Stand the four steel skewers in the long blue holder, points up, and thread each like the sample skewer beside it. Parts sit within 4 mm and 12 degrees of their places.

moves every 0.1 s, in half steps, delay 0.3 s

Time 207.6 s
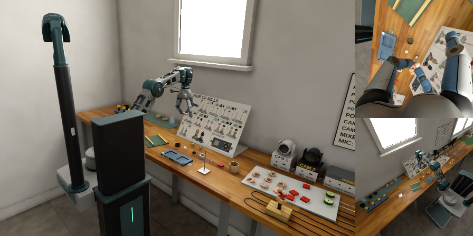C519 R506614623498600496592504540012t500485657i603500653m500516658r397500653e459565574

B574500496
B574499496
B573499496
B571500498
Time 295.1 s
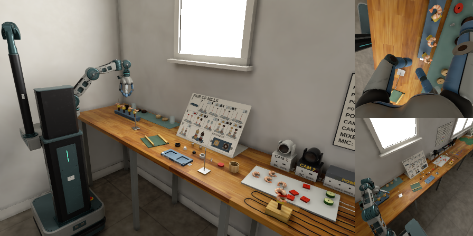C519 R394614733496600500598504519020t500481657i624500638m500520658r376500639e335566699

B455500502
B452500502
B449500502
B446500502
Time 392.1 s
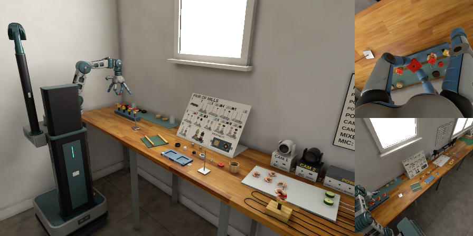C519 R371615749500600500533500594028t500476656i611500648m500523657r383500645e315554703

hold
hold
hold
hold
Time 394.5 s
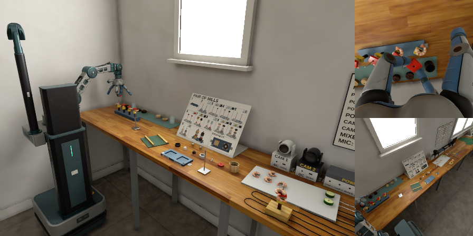C519 R362628787500600500513500599028t500476656i611500648m500523657r383500645e317567730

R489510509
R479520519
R479526519
R489524509
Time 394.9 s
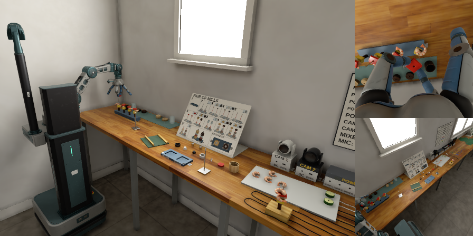C519 R362628787500600500513500599028t500476656i611500648m500523657r383500645e317567730

R497522503
R499522502
R499534502
R500546500
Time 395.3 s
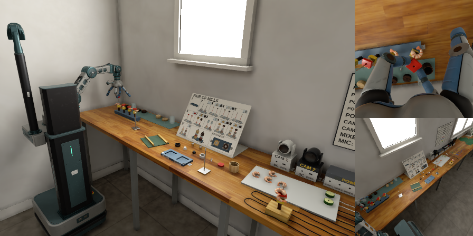C519 R358634790500600500513500599028t500476656i611500648m500523657r383500645e316567731

R500548500
R500544500
R500532500
R500520500
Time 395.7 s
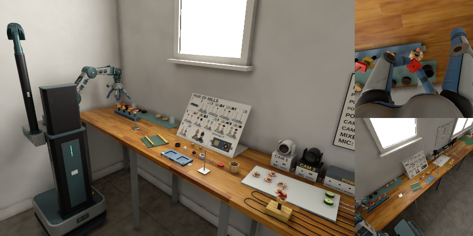C519 R358642790500600500513500599028t500476656i611500648m500523657r383500645e316568732

R498510499
hold
hold
hold
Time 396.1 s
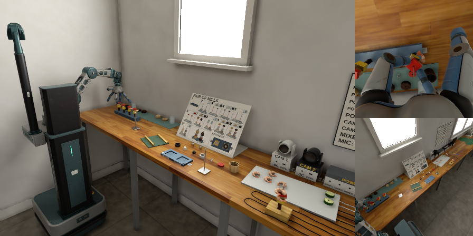C519 R358647790500600500513500599028t500476656i611500648m500523657r383500645e316569733

Rt500501500m500498499
Rt500499500m500501500
Rt500498500m500502500
Rt500496500m500504500
hold
Ri503500498m500504500r498500499
Rt500498501i508500495m500503501r496500496
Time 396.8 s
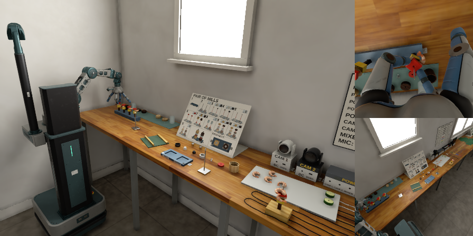C519 R358647790500600500513500599031t500475656i611500648m500525657r383500645e316569733

Rt500498501i509500494m500503501r494500495
R500488500i508500493r495500495
R500470500i505500495
R499444496t500499500r498500498
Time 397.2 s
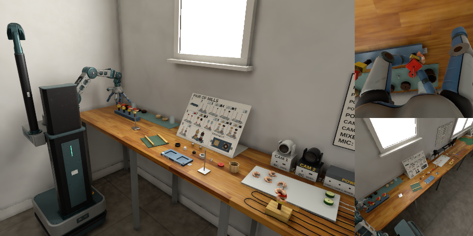C519 R358647790500600500513500599038t500471657i616500645m500529657r381500643e316569733

R498420487i502500498
R494414467r499500499
R487422441501500503500i501500499r499500499e489458442
R483436421i501500499e484450424
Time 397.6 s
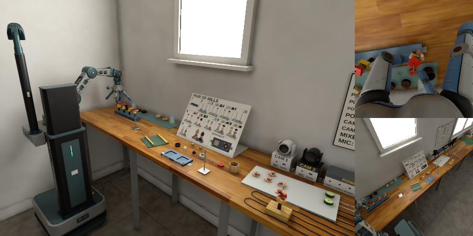C519 R358639790500600500513499599041t500470657i623500640m500530657r377500639e315566731

R482446410503500503500
R481458414
R481466421501500503500
R485472434501498504500
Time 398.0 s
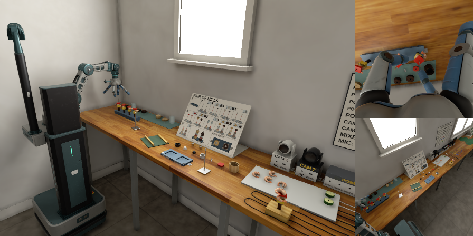C519 R355624777500600502513498599041t500470657i624500639m500530657r376500638e311557716

R487476448
R494484460501500503500
R494492473
R497496484
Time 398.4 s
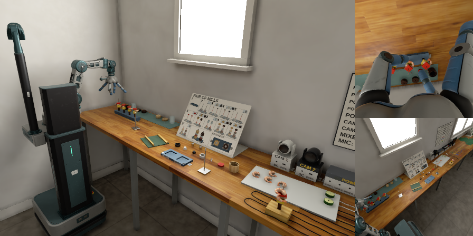C519 R352616762499600504513496599041t500470657i624500638m500530657r376500638e306552704

R498498493
hold
hold
hold
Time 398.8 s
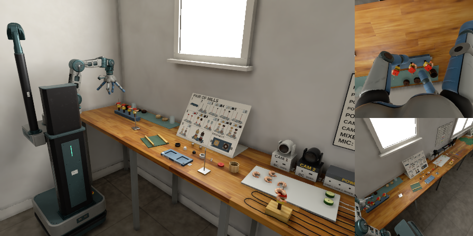C519 R351614757498600505513496599041t500470657i624500638m500530657r376500638e304551701

hold
B498500500
B495500500
B491500500
B488500500
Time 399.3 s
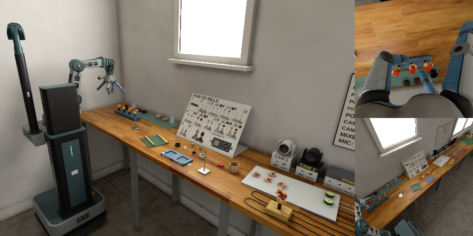C519 R351614757498600504513496599041t500470657i624500638m500530657r376500638e305551701

B484500500
B480500500
B477500500
B473500500
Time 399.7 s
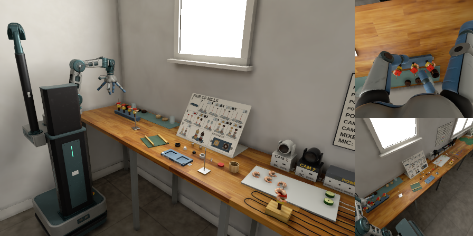C519 R354614754498600504513496599041t500470657i624500638m500530657r376500638e308551698

B470500499
B467500499
B463500499
B460500500
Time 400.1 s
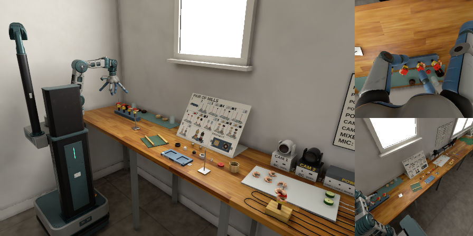C519 R363614746498600504513496599041t500470657i624500638m500530657r376500638e317551690

B457500500
B454500500
B451500500
B448500500
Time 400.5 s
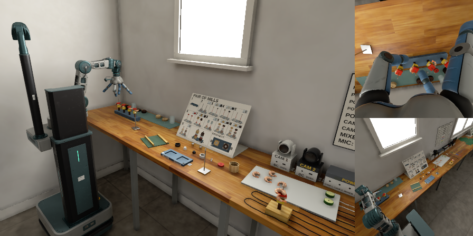C519 R374614735498600504513496599041t500470657i624500638m500530657r376500638e329551678

B445500499
B443500499
B441500499
B438500500
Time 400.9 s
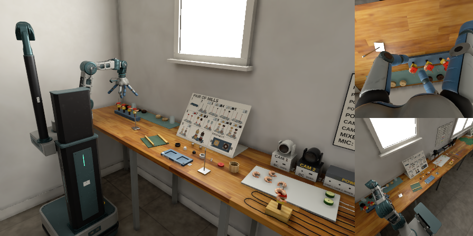C519 R390614721498600504513496599041t500470657i624500638m500530657r376500638e346551663

B436500500
B434500499
B433500499
B431500499
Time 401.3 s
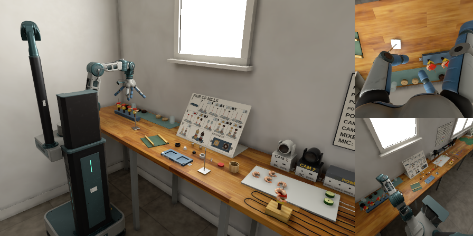C519 R409614702498600504513496599041t500470657i624500638m500530657r376500638e366551644

B429500500
B428500500
B427500500
B426500499
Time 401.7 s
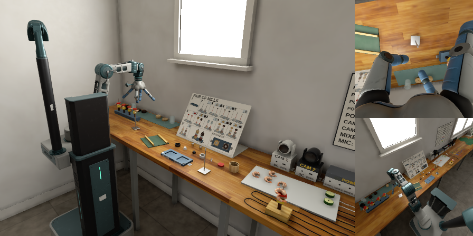C519 R434614679498600504513496599041t500470657i624500638m500530657r376500638e388551624

B425500499
B425500499
B424500499
B424500499
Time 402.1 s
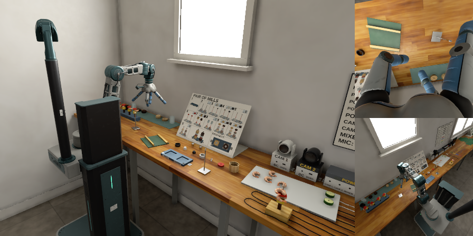C519 R458614657498600504513496599041t500470657i624500638m500530657r376500638e411551602

B424500499
B424500500
B424500500
B424500500
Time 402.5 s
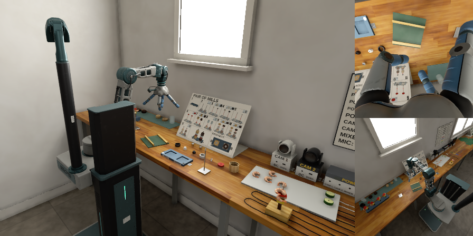C519 R479614637498600505514496599041t500470657i624500638m500530657r376500638e436551579

B425500499
B426500499
B427500499
B428500499
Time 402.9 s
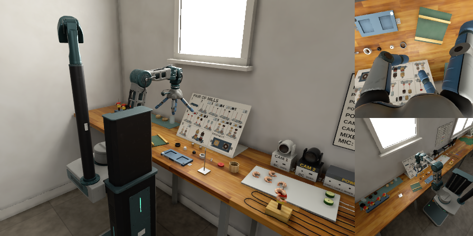C519 R504614614498600505514496599041t500470657i624500638m500530657r376500638e460551556

B429500499
B431500500
B433500500
B434500500
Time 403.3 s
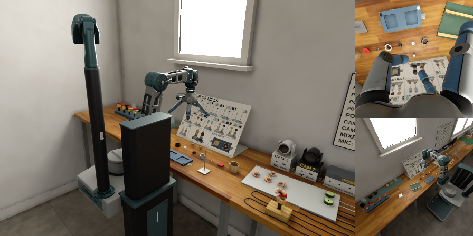C519 R527614592498600505514496599041t500470657i624500638m500530657r376500638e483551534

B436500499
B439500499
B441500499
B443500500
